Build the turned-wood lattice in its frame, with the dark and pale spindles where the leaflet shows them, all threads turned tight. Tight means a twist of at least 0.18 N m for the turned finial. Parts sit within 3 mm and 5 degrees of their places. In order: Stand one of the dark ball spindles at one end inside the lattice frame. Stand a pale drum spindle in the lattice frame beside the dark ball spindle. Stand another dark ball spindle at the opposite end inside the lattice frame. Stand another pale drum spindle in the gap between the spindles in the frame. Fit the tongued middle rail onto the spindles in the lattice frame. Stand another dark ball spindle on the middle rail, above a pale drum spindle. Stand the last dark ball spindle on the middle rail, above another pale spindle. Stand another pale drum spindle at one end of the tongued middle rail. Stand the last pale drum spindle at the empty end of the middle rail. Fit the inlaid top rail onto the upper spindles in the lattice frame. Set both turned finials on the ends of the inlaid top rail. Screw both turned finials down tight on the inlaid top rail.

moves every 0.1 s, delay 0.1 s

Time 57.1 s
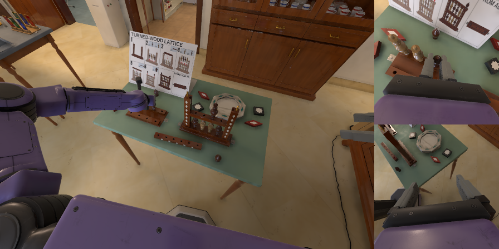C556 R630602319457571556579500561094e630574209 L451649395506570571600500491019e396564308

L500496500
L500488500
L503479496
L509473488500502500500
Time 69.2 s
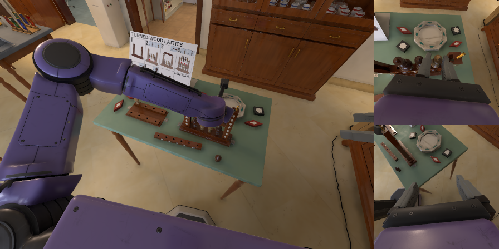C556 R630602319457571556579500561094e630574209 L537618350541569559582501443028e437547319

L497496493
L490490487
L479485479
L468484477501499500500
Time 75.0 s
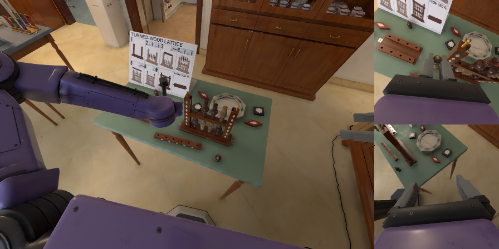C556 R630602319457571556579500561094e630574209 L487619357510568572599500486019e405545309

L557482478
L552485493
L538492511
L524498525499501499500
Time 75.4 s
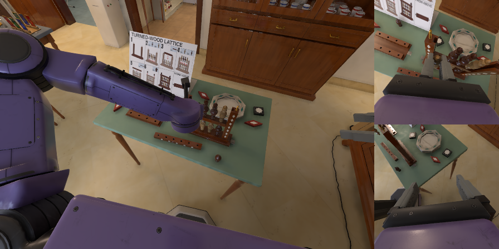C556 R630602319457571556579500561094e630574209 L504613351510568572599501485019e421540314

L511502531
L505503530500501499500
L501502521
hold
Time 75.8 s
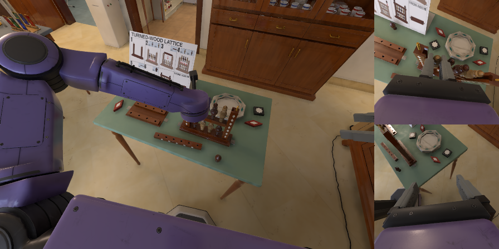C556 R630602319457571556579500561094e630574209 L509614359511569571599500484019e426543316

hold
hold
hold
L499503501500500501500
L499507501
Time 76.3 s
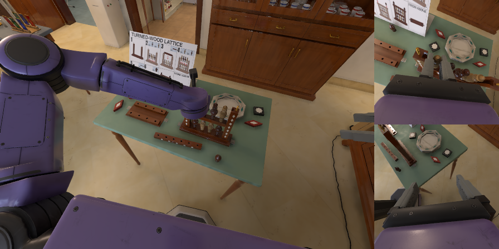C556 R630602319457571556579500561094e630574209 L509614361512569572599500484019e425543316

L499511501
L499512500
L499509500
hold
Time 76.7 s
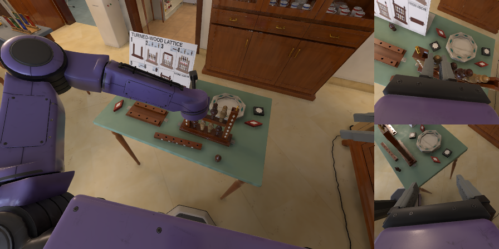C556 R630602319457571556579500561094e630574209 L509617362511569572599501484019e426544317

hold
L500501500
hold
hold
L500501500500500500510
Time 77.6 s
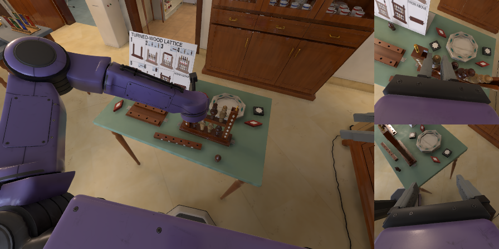C556 R630602319457571556579500561094e630574209 L509618362511569572599501484024e426545317

L498493489
L496489479
L493486470500501500500
L492489469500506500500
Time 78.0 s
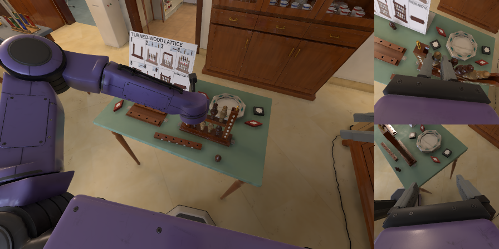C556 R630602319457571555579500561094e630574209 L508616358511569572599501484024e426544317

L492497475499513500500
L493505484499520501500
L493513491499524501500
L493517494500525500500
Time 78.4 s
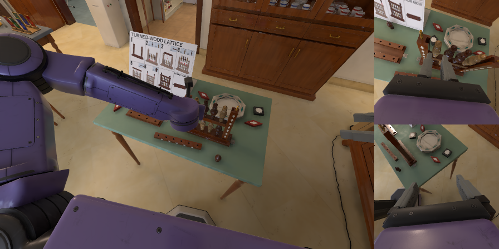C555 R630602319457571556579500561094e630574209 L506615351518569570597501474024e419542315

L493519495500526500500
L492519495500526500500
L492519495500526500500
L491520495499526500500
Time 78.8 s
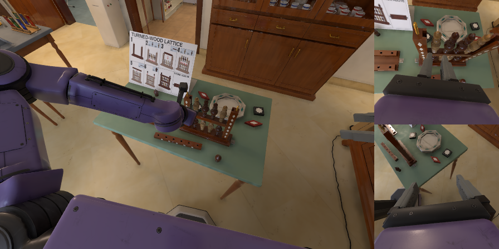C556 R630602319457571556579500561094e630574209 L504621349538569561584502446024e408548312

L491520495499526500500
L491520495499526500523
L491520494499526500500
L491520494499527500500
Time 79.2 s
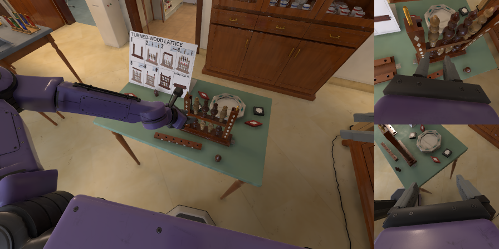C556 R630602319457571556579500561094e630574209 L501627348553570548566502425047e398552308

L491520493499527500500
L491520493499527499500
L492519493500526499500
L491518496500525499500
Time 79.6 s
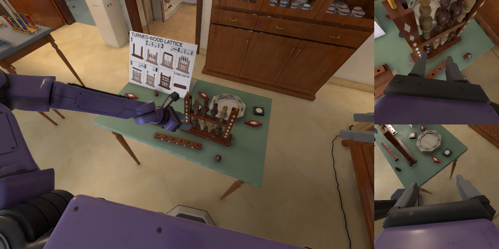C556 R630601319457571556579500561094e630574209 L498634345564571530542500409047e397549306

L489517498501525500500
L487517498501525500500
L486517496500526501500
L487519494499526501500
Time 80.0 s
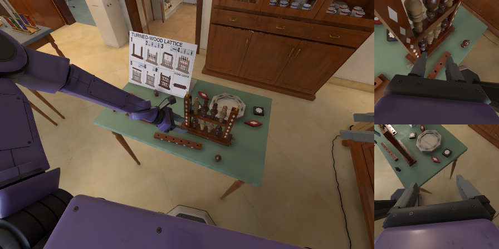C556 R630602319457571556579500561094e629574209 L495639344570570513516501401047e413534308

L487520493499527501500
L489521493499526501500
L490520493499526500500
L491524494499522500500
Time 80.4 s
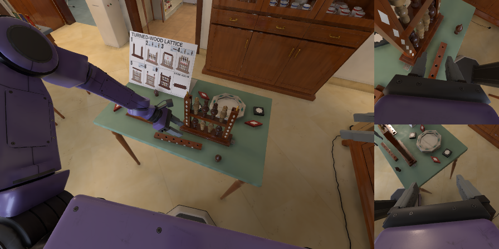C556 R630602319457571556579500561094e630574209 L492645342570571492488501401047e425534312

L491531495499515500500
L493536497500509500500
L495536498
L498528499
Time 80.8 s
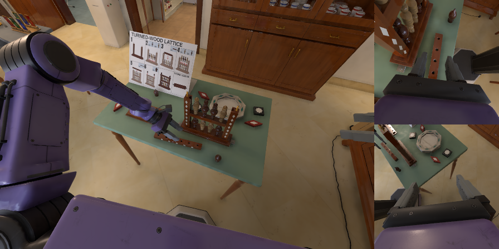C556 R630602319457571556579500561094e630574209 L489655341568570480472500404047e429542316

L499517499
hold
hold
hold
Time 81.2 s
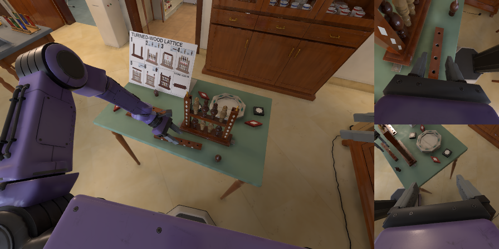C556 R630602319457571556579500561094e630574209 L489660341568570480471500404047e429548318

hold
L500508500
L500515501
L499520501
L499520501500499501500
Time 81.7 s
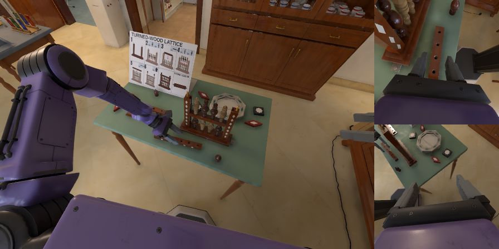C556 R630602319457571556579500561094e630574209 L489661341568570480471500404047e429549319

L499516500
L500510500
hold
L500502500
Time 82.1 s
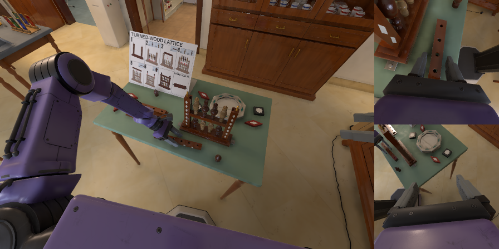C556 R630602319457571556579500561094e630574209 L489667341568571480472500404047e430554320

hold
L500500500500500500460
L500500500500500500460
L500500500500500500471
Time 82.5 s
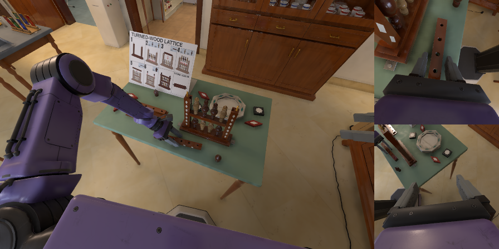C556 R630602319457571556579500561094e630574209 L489668341568571480472500404029e430554320

hold
L500498500
L500492500
L500482500
L503466500
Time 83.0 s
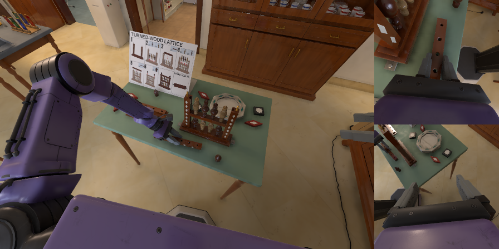C556 R630602319457571555579500561094e630574209 L489667341568571480472500404028e430554320

L508452500500501500500e504460488
L516441500500502500500e510453484
L524436500500503500500e515452481
L530434500500503499500e517454479
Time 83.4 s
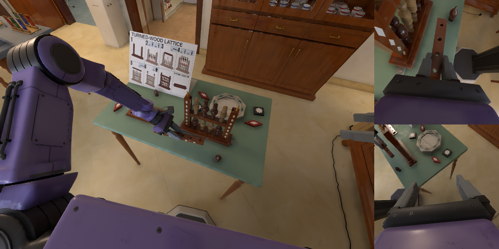C556 R630602319457571556579500561094e630574209 L491653341567571480471500404028e430543317

L533434500500504499500e518458478
L534434500
L534434500499504500500
L534434501
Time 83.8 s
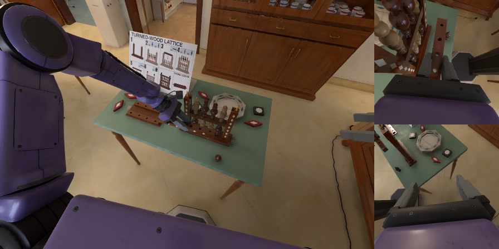C556 R630602319457571555579500561094e630574209 L501632341567571478468501405028e435529310

L534434501500504500500
L534434501
L534435502500503499500
L533443507500503499500
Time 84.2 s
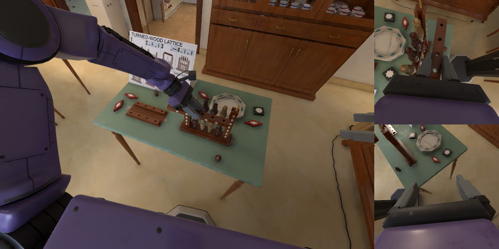C556 R630602319457571555579500561094e630574209 L512612342566571475465500406028e440519303

L531454515
L527470525499502500500
L522486533
L516501530
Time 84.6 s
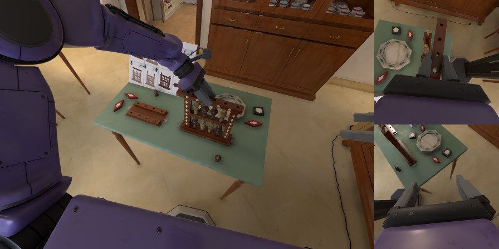C555 R630601319457571556579500561094e630574209 L521598347565571473462500407028e445517300

L510510522
L505511511
hold
hold
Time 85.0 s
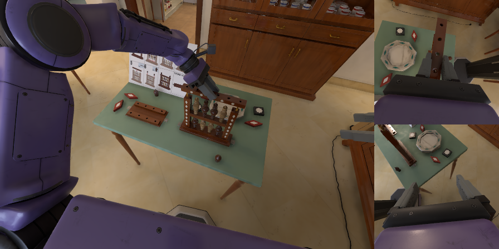C556 R630602319457571555579500561094e630574209 L525601353565571473462499408028e449523304

hold
hold
L499501501501500500500
L499502501
L499506501
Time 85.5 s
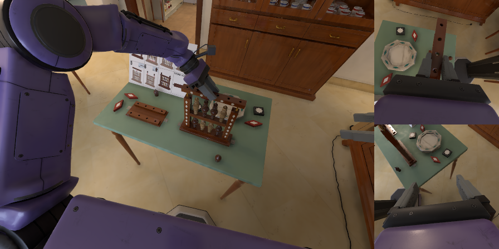C556 R630602319457571556579500561094e630574209 L525601353565571473462500407028e449523305

L499511501
L499516500
L500518500e504506504
L500519500e505506504
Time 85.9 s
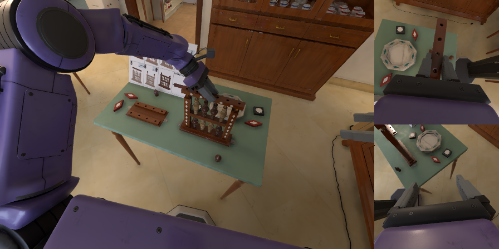C556 R630602319457571556579500561094e630574209 L524604354565571474462500407028e449524306

L500517500501499500500
L500512500
hold
L499503500500500500500
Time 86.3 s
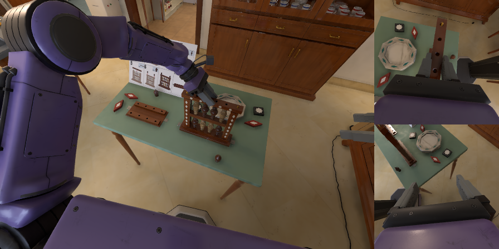C556 R630602319457571556579500561094e630574209 L525610354565571474463501407028e451526307

hold
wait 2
L499502500500500500515
hold
hold
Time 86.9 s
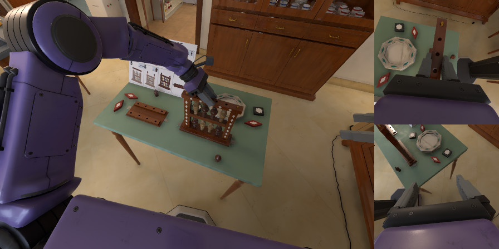C556 R630602319457571556579500561094e630574209 L524610354565571474463501407036e451527307

hold
R495502500 L500494499
R488505499500499500500 L500486499
R474511499500498500460 L498475502500499500500
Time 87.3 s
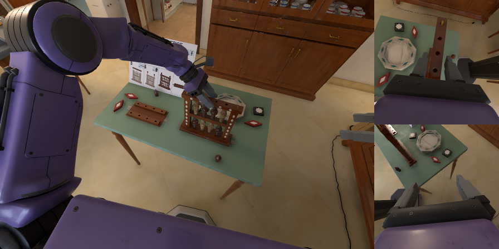C556 R630602319457571556579500561094e630574209 L524610354565571474463501407043e450527307

R459518498500496499460 L494466506500496500500
R445524497499495499460 L486467514500491499500
R436528496499494499486 L476477522500484499500
R431529496499494499500 L468490530501479499500
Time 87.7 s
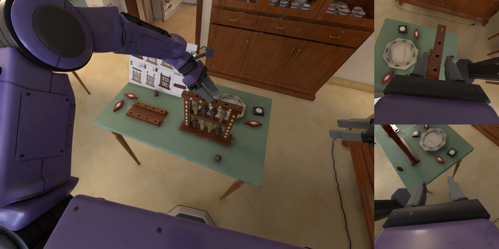C556 R620607319456572554577500564052e629575207 L523602355566571477466501406043e448523305

R429530496499493499500 L464498535501476499500
R428531496499493499500 L461503537501475499505
R428531496499493499500 L461503538500474499500
R428531496499493499500 L460504538500473499500
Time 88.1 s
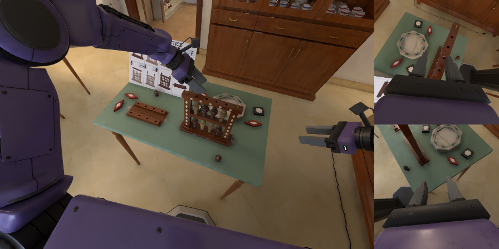C556 R599616318453573550573499569047e629576207 L513599365571570493489502401048e443520303

R428531496499493499500 L460505537501473499500e488497497
R428532495499493499500 L460508536501474499500e489498498
R428531495499493499500 L461510536501474499500e490500499
R429531495499494499500 L462514535501474499500e490503502
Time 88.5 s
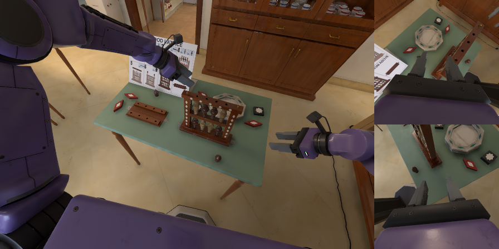C556 R577626317451574545567499574047e631572214 L501601377571569514517502401048e438519302

R429531496499494499500e499481560 L462516535501473499500
R430533496498494499500 L463519533501473499500
R431535497499493499500 L463522532501473499500
R438537499499494500500 L465525531501474499500
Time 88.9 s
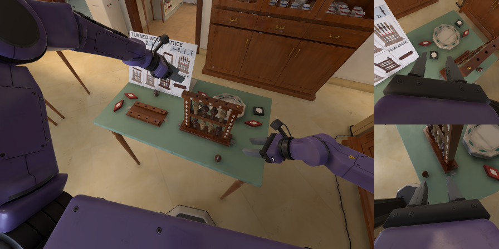C556 R555635316450576541563499578047e631565231 L490605387565568533543502410048e435520303

R448540501500495500500 L466529530501474499500
R461539503 L466531529500474499500
R473536504 L467532528500473499500
R484527504 L467533528501473499500
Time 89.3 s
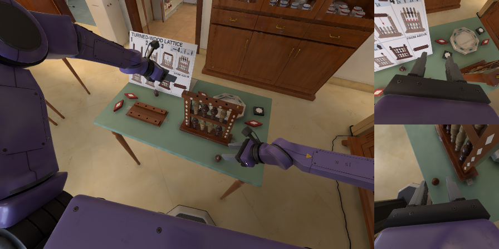C556 R538647316448577537558500581047e626565251 L479614397555567550566502425048e431524306

R492517504500500500500 L468535526501474499500
L467536525500474499500
L463534526500473500500
L460532528501473500500
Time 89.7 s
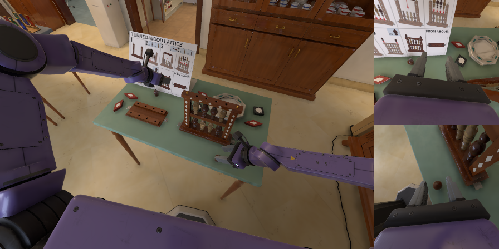C556 R534654317447577537558500582047e623569257 L470625405540566564584501446048e417537311

R500500500 L460530529502472499500
L465531528502473499500
L469533526502473499500
L475536525501478499500
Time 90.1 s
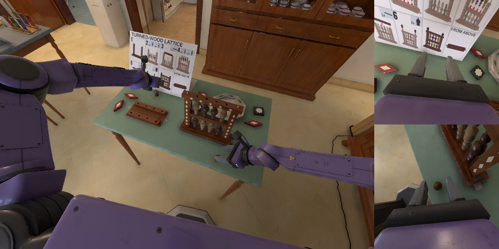C556 R534654318448577537558500582047e624570257 L459635413521566572596501472048e409554314

L481540524501484499500
L487539521
L493536518
L498526513
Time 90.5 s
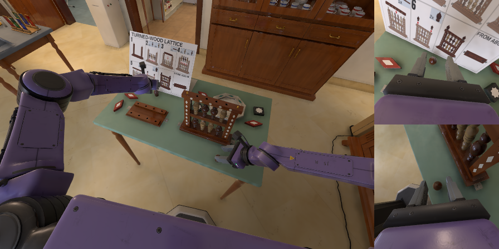C556 R534654318448577537558500582047e624570257 L452647421506566575600500492048e414564318

L500516508
hold
hold
hold
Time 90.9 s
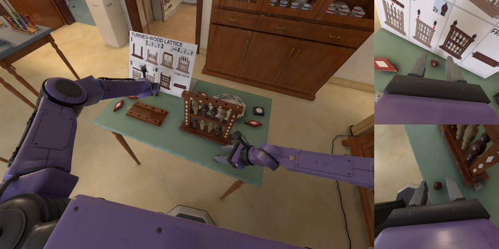C556 R534654317448577537558500582047e624570257 L451653424505566575600500493048e418570319

hold
R497503501 L501502505
R494507503 L502505510501500500500
R494513503 L502512510
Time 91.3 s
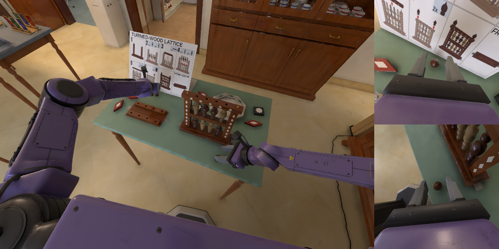C556 R534654318448577537558500582047e623570258 L451654425506565575600500493048e418571320

R496518503 L501518507
R498522501 L501523503
R499524500 L500524501
R500522499 L500523500
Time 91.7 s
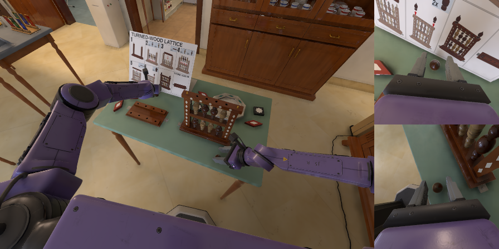C556 R532660318448577537558500582047e622573260 L451659427506565576600500493048e422576320

R500519499 L500520500
R500514500 L499515500
R500509500 L500509500
hold
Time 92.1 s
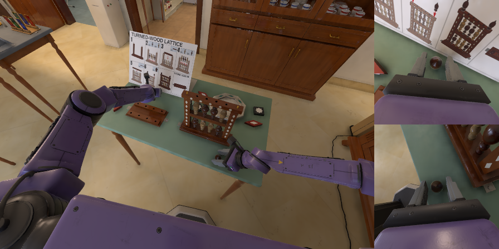C556 R532666318447577537558500582047e621577261 L451665427506565576600500493048e425581320

hold
hold
R500500500500500500460 L500500500500500500460
R500500500500500500460 L500500500500500500460
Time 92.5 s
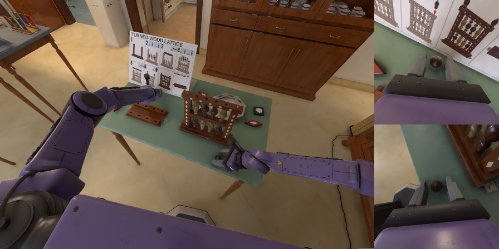C556 R532666318448577537558500582047e621578261 L451666427506565576600500493048e425582320

R500500500500500500460 L500500500500500500460
R500500500500500500490 L500500500500500500490
R500498500500500500490 L500499500500500500490
R500492500500500500490 L500492499500500500490
R500483500500501500500 L500482499500501500500
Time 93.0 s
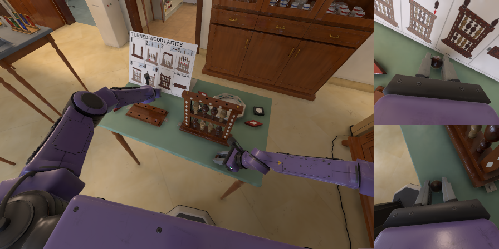C556 R532666318448577537558500582028e621578261 L451666427506565576600500493028e426582320

R501468501500504500500 L502465497500503500500
R501453502500508500500 L505451494500505500500
R502441505500511500500 L511442486500506500500
R504434508500512500500 L518439478499507500500
